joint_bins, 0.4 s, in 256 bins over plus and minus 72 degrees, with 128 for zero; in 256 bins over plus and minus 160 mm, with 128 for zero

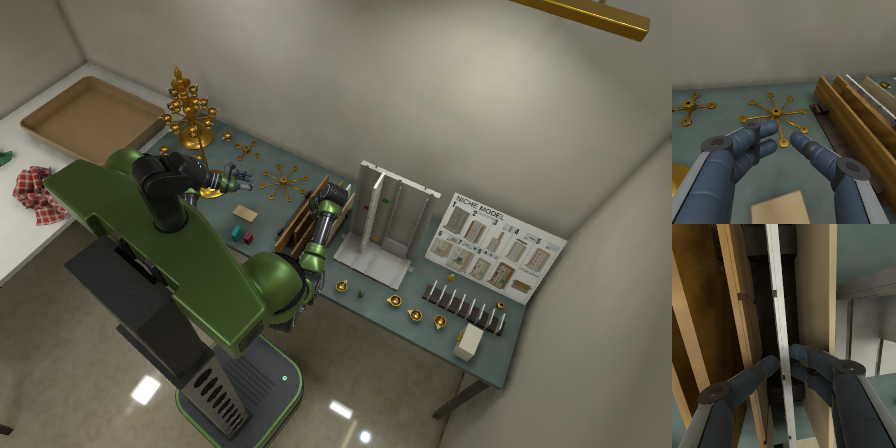R joints -21 26 79 32 -94 106, 590 23 883, 8 -11 -99, 17 -98 12, 10, tips 0 -14 145, 12 14 147, -12 13 146. L joints 40 -5 116 70 -100 41, 518 338 973, 85 -14 -52, -14 -99 3, 13, tips 0 15 146, 12 -14 146, -12 -14 146. Torso joints 633. Base. Camera -175 -521 2276, 47 30 -83, 61 -79 6

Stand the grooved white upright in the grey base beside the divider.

127 128 128 126 129 128 36 128 126 129 128 129 128 128 130 128 128 128 128 128 128 128 26 128 128 128 128 128 128 128 128 128 128 128 128 128
